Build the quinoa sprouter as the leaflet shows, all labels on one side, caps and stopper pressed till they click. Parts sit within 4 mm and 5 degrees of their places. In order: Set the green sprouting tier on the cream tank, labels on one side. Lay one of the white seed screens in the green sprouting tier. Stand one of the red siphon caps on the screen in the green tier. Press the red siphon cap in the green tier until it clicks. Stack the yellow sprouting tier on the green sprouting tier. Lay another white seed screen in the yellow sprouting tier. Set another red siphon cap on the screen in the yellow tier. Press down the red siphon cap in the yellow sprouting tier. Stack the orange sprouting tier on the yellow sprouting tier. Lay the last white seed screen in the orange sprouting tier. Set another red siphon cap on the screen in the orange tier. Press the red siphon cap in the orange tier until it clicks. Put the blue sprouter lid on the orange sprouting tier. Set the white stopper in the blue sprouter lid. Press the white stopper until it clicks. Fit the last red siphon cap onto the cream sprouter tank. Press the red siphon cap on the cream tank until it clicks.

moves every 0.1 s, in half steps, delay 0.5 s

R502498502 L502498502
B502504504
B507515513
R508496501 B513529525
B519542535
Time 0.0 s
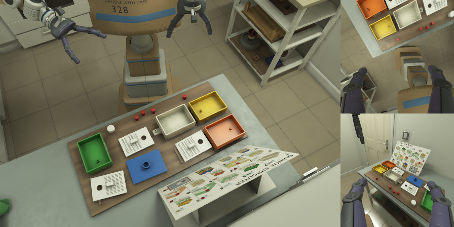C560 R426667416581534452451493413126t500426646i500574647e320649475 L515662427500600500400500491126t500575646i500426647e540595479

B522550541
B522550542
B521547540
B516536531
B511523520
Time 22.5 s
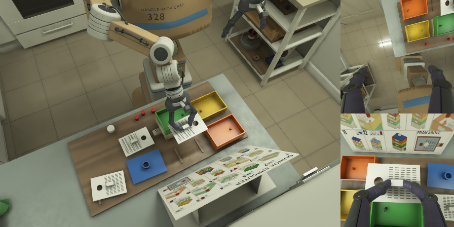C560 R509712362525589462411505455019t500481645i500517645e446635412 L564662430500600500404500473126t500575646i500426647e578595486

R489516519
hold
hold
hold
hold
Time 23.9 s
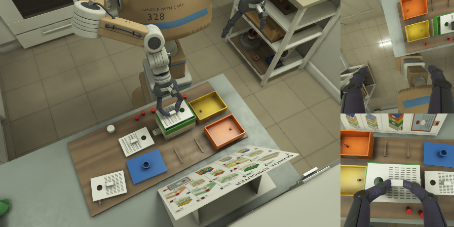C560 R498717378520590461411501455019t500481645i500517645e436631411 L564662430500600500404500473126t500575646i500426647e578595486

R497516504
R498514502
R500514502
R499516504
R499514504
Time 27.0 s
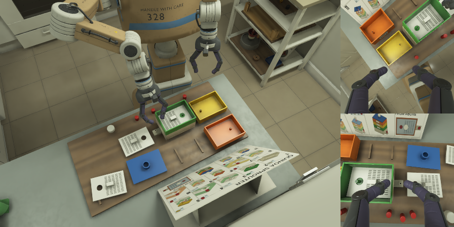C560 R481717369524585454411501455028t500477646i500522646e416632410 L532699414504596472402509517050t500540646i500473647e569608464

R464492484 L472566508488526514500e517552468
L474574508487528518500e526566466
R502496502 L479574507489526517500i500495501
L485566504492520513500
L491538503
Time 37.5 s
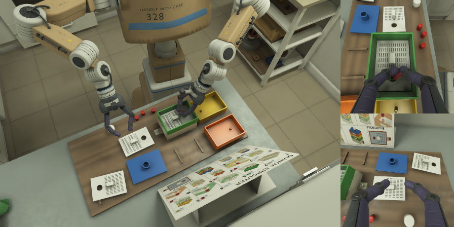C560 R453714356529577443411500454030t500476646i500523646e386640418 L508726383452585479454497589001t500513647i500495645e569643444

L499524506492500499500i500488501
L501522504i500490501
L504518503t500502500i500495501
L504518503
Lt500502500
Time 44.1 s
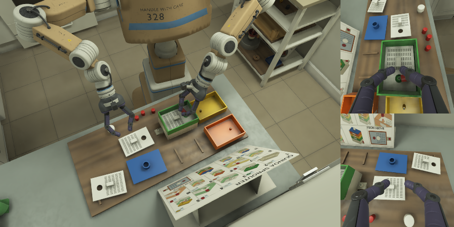C560 R453714356529577443411500454030t500476646i500523646e386640419 L510721380454582467454510588008t500513646i500488646e572637446

L502506502
hold
hold
hold
L501484504
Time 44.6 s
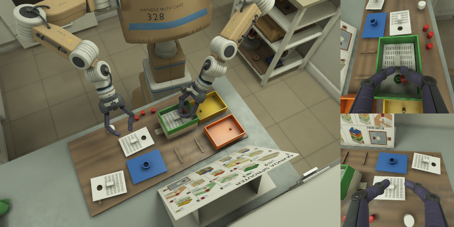C560 R453714356529577443411500454030t500476646i500523646e386640419 L509725380454582467454509588008t500513646i500488646e572641446

L501474504
L502466502
L502468502
L501476504
hold
hold
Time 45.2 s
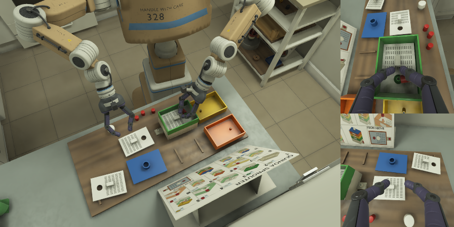C560 R453714356529577443411500454030t500476646i500523646e386640419 L510724380454582467454510588008t500513646i500488646e572641445

hold
L500494500494500511500
L498490498490500523500
L500496500493500519500
L502506502
L499512504
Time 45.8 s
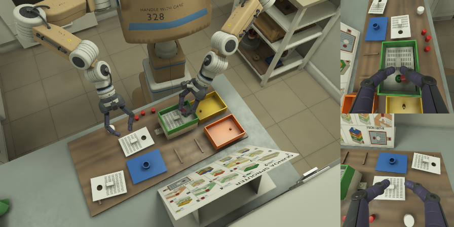C560 R453714356529577443411500454030t500476646i500523646e386640419 L510719380454582467454510588008t500513646i500488646e573637447

L499514504
L501516504
L504516503
L502508502
hold
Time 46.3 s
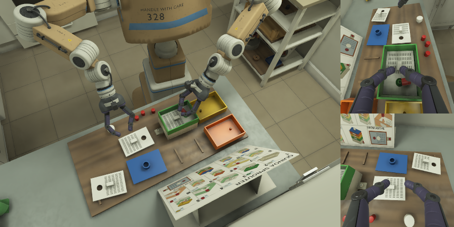C560 R453714356529577443411500454030t500476646i500523646e386640419 L509719380445575463453508588008t500513646i500488646e579641447

hold
hold
L502486502
L502474502
L501466504
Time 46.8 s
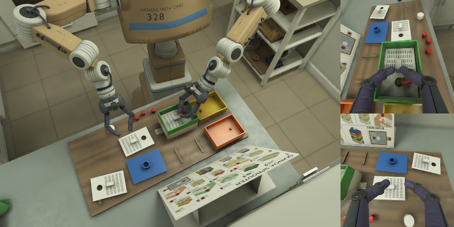C560 R453714356529577443411500454030t500476646i500523646e386640419 L509723380445575463453508588008t500513646i500488646e578643446

L501466504
L503478505
hold
L502496502
hold
L500498502502500500500
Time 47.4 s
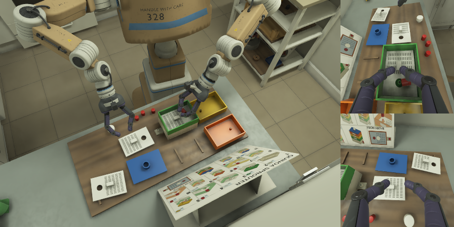C560 R453714356529577443411500454030t500476646i500523646e386640419 L509719380445575463453509588008t500513646i500488646e579641447

L495502495512500500500
L492504489522500499500
L493506493518500499500
L498510500
L501514504
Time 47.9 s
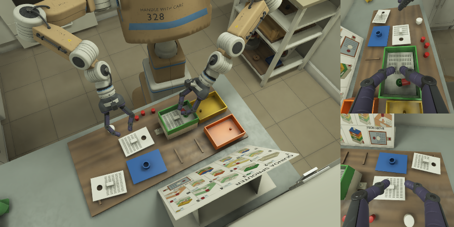C560 R453714356529577443411500454030t500476646i500523646e386640419 L509717380445575463453508588008t500513646i500488646e579639447

L504514503
L502514502
L502514502
L501510504
hold
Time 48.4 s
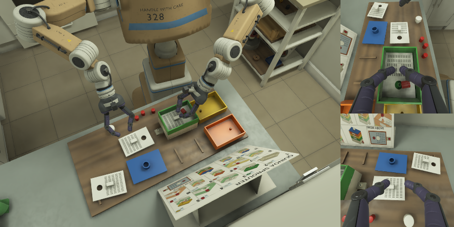C560 R453714356529577443411500454030t500476646i500523646e386640419 L507719378445579473453498588008t500513646i500488646e573642445

hold
hold
L502496502
L502494502
L502486502
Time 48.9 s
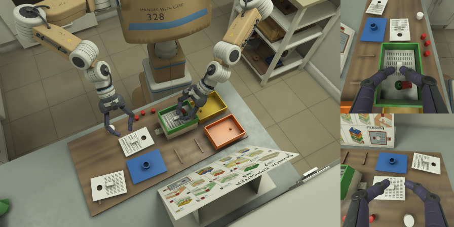C560 R453714356529577443411500454030t500476646i500523646e386640419 L507723378445579472453498588008t500513646i500488646e573645445

L501474504
L501466504
L501466504
L502478502
hold
L501496504
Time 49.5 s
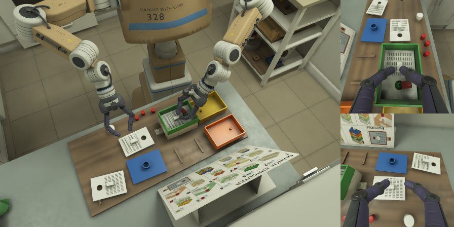C560 R453714356529577443411500454030t500476646i500523646e386640419 L507722378445579472453498588008t500513646i500488646e573644445

hold
hold
hold
hold
R526498516502500498500t500502499i500497499 L525494522500496500500
R554498531504498499500t500510497i500486495 L550492544500490500500
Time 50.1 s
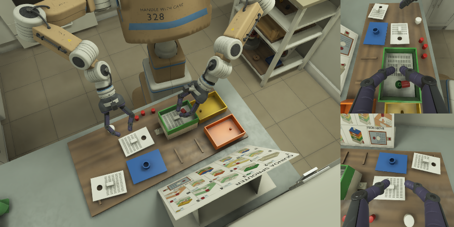C560 R453714356529577443411500454030t500476646i500523646e386640419 L507717378445579472453498588008t500513646i500488646e573641446

R576498542504496499500t500503500i500495499 L571488562498484502500
R586498548507494497500t500510497i500485495 L578488569498482500500
R589502552511492496500t500500501i500499501 L572488568500482500500
R591502551511492494500t500510497i500487496e568488476 L565490563500484498500
R589502550511492494500t500495503i500509504 L557492551500488498500
R591500551511492494500t500495502 L548492542500492500500
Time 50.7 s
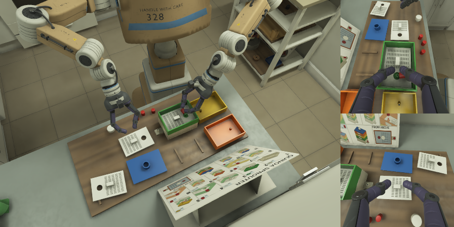C560 R460714360531577445411502454018t500482644i500516644e389639417 L514716383447579469448499586008t500513646i500488646e579638448

R591500551511492494500i500511504 L529494525
R591502551511492494500 L511496510502498498500
R582504545509494495500 L500498502
R568508541507494495500 L498498502500500500500
R556514533505496497500
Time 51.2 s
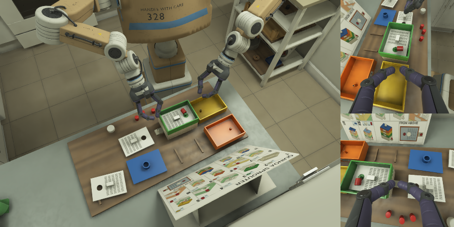C560 R484715373537580454415510448009t500485645i500511644e406636411 L531713398452578461437500577008t500513646i500488646e599631460

R542520527504498499500
R524512516
hold
hold
hold
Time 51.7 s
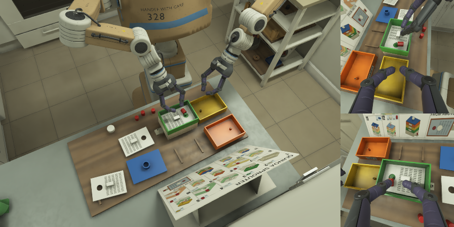C560 R505717384543582463419518445021t500481646i500519647e424637408 L534713401453579460435500576008t500513646i500488646e602630463

R498498502
Re500500500
R496498501
R496498501 L498496502
hold
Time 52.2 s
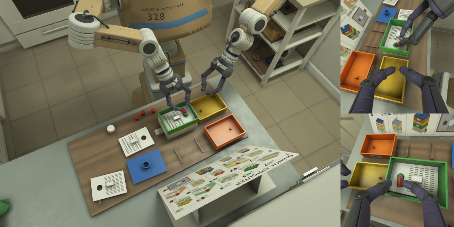C560 R510720387543583464419519445021t500481646i500519647e430639407 L534713401453579460436500576008t500513646i500488646e602630463

hold
R498498502
R498500502
R498510502
R498522502
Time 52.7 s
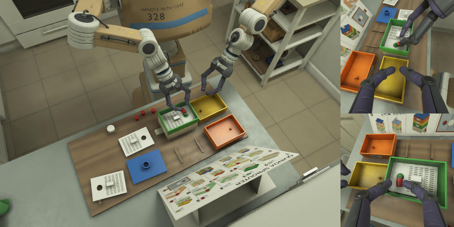C560 R510720387544583464419519445021t500481646i500519647e430639407 L534713400453579460436500576008t500513646i500488646e602630463

R498526502
R498522502
R498518502
R499514504
R499506504
hold
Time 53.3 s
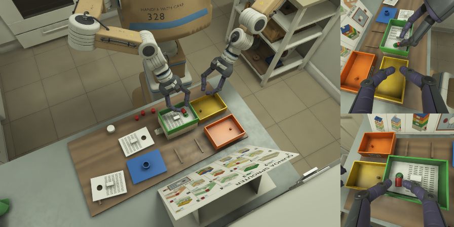C560 R509723387543583464419519445021t500481646i500519647e430641407 L534713400453579460436500576008t500513646i500488646e602630463

hold
R499502504
Ri500502501
R501502506
hold
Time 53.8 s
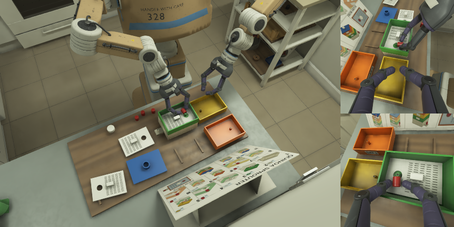C560 R509728387544583464419519445020t500481646i500518646e430644406 L534713400453579460436500576008t500513646i500488646e602630463

Ri500503501
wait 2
Rt500505500i500498501
Ri500497501
Rt500505500i500497501
R499502504t500501500i500496501
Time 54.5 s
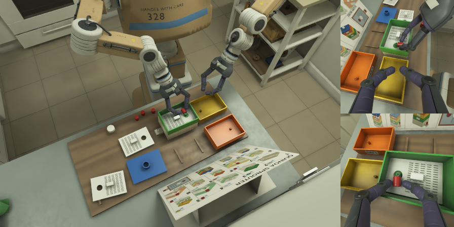C560 R509728387543582464419519445020t500481646i500518646e431644406 L534713400453579460436500576008t500513646i500488646e602630463

Rt500505498i500494498
Rt500511495i500486494
Rt500516493i500480491
Ri500481491
hold
R497496504
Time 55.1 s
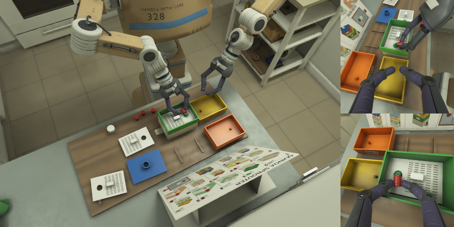C560 R509728387543582464419519445014t500485646i500515646e431644406 L534713400453579460436500576008t500513646i500488646e602630463

R497490504
R499480504
R500472502t500510496i500487495
R500468502t500506498i500493498
R500468502
R498478502i500492497
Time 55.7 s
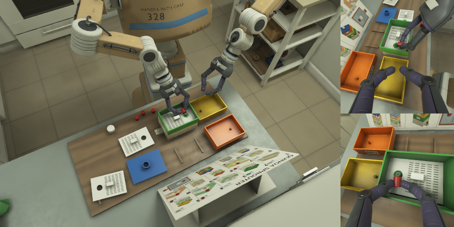C560 R509728387544583464419519445010t500486645i500514645e430644406 L534713400453579460436500576008t500513646i500488646e602630463

R498490502
hold
hold
R500496498513508496500
R501494496525518494500
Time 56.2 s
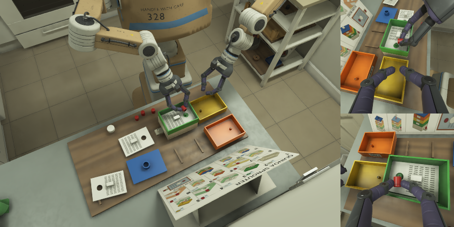C560 R509722387544582464419519445012t500486646i500514646e430640407 L534713400453579460436500576008t500513646i500488646e602630463

R499494494531522495500e498502500
R499496496531522495500
R501494496531522495500
R501494496533522495500
R501496496533522495500
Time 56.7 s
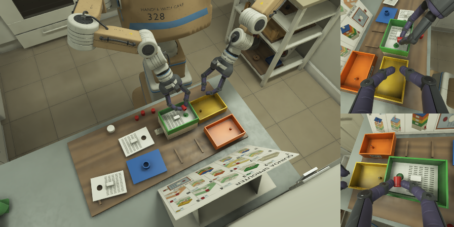C560 R510721387544584467417523449012t500486646i500514646e429640407 L534713400453579460436500576008t500513646i500488646e602630463

R499496496531522495500
R499496496531522495500
R499496496531522495500
R498496498531522495500
R500496498531524495500
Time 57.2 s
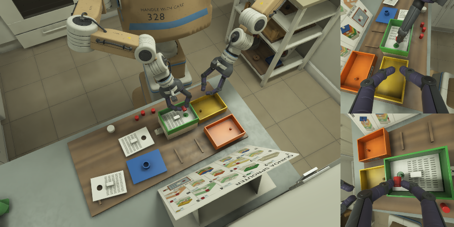C560 R510720385542589484411538476012t500486646i500514646e428641407 L534713400453579460436500576008t500513646i500488646e602630463

R498498498531524495500
R499496496531522495500
R499496496531522495500
R498498498531522495500
R498498498531522495500
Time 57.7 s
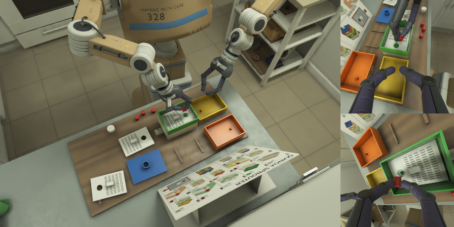C560 R510720384545589501411545507012t500486646i500514646e428645406 L534713400453579460436500576008t500513646i500488646e602630463

R498498498531522495500
R498498498531522495500
R498498498531522495500
R498498498531522495500
R498500498531522495500
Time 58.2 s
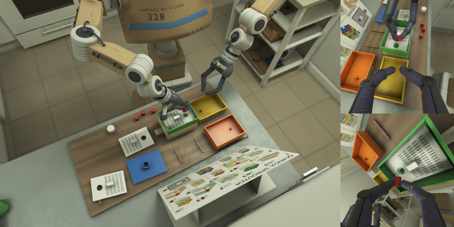C560 R510720383551585516417542537012t500486646i500514646e429650405 L534713400453579460436500576008t500513646i500488646e602630463

R498502500531522495500
R500502500531522495500
R498502500531522495500
R498502500531522495500
R498504502531524495500
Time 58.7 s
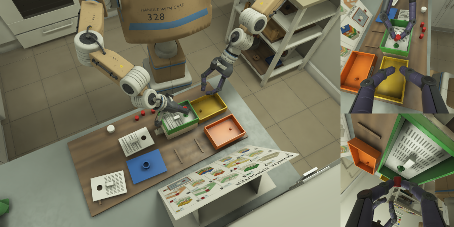C560 R510719382559576528429531564012t500486646i500514646e431655405 L534713400453579460436500576008t500513646i500488646e602630463

R498504502531522493500
R497508504527520494500
R499512504521516495500
R499508504512510498500
hold
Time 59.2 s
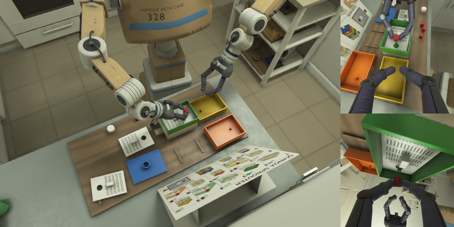C560 R510720381569564536445513583012t500486646i500514646e432661405 L534713400453579460436500576008t500513646i500488646e602630463

hold
hold
hold
R497496508
R498496510
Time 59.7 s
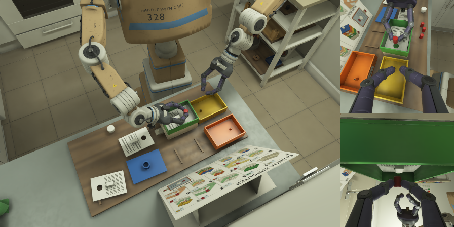C560 R511723380576554537458498591012t500486646i500514646e431668405 L534713400453579460436500576008t500513646i500488646e602630463

R499496508
hold
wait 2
R499500506498500500500
R499504506
R499508506498500500500
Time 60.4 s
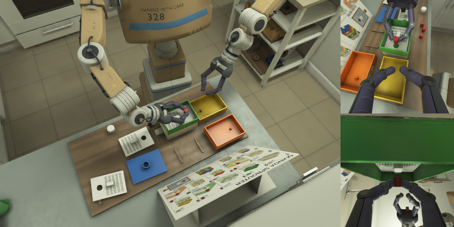C560 R511722381576554537458498591012t500486646i500514646e430668405 L534713400453579460436500576008t500513646i500488646e602630463

R499510506
R499512506
R499512506
hold
hold
hold
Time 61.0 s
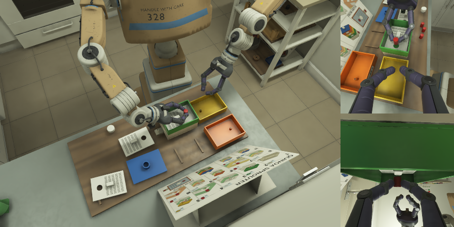C560 R511724381576554536458499591012t500486646i500514646e430669405 L534713400453579460436500576008t500513646i500488646e602630463

R497500504
R497502504
hold
R499498506
hold
hold
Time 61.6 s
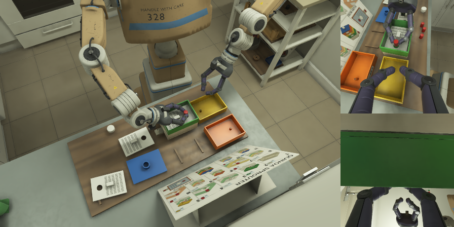C560 R511726381576554536458499591012t500486646i500514646e430670405 L534713400453579460436500576008t500513646i500488646e602630463

Rt500504498i500493497 Lt500495500i500504500
Rt500501499i500498499
Rt500499500i500501500 Lt500495500i500504500
Rt500497500i500503500 Lt500495500i500505500
Rt500497500i500504500
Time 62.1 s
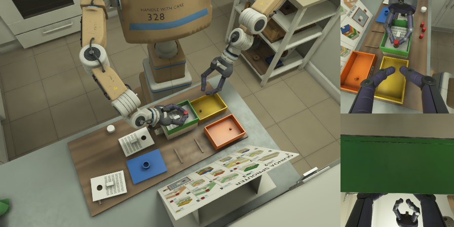C560 R511727381576554536458499591012t500486646i500514646e430671405 L534713400453579460436500576008t500513646i500488646e602630463

Lt500497499i500505498
Rt500498500i500502500 Lt500495498i500507497
Rt500498500 Lt500496498
Li500506498
hold
